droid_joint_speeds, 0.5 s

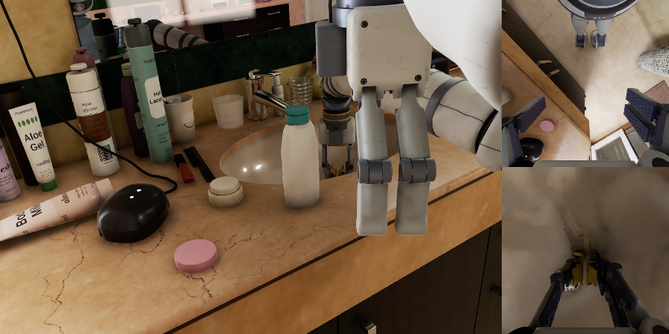R joints 133 46 -59 47 47 -69 -167, 280 -701 738, 0 0 -100, -100 7 0, 36. L joints 160 4 97 83 135 103 -92, 278 -45 1060, 0 0 -100, 0 100 0, 120. Torso joints 370. Camera 325 285 1241, 15 -89 -43, -99 -12 -10

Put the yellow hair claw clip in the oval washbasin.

[-0.04, 0.02, 0.03, -0.02, 0.00, 0.01, 0.01, 0.73, 0.00, 0.00, 0.00, 0.00, 0.00, 0.00, 0.00, 0.00, 0.000]
